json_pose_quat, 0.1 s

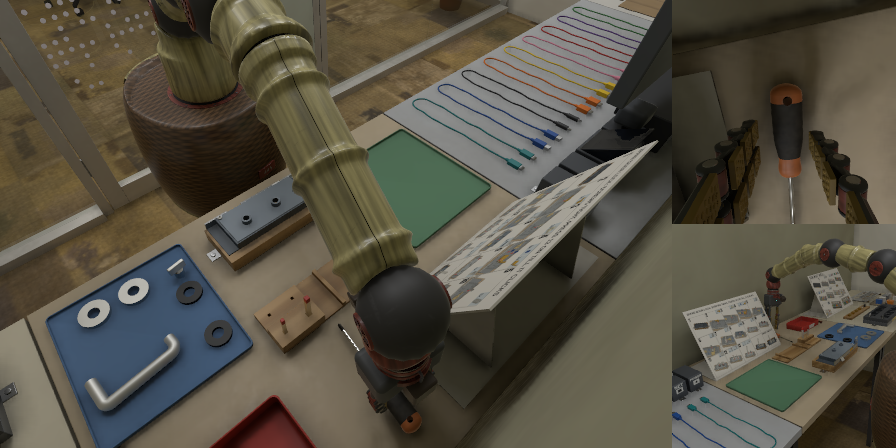R 782 -324 879, 4 10 -99, -35 -93 -11, 46. Base. Camera 826 -517 1479, -39 50 -77, 80 60 -1
{"arm": {"position": [0.782, -0.324, 0.879], "rotation": [0.054, -0.983, 0.176, -0.011], "gripper": 0.046}, "base": [0.000, 0.000, 0.000]}

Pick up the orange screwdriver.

{"arm": {"position": [0.777, -0.323, 0.857], "rotation": [0.054, -0.984, 0.168, -0.009]}}
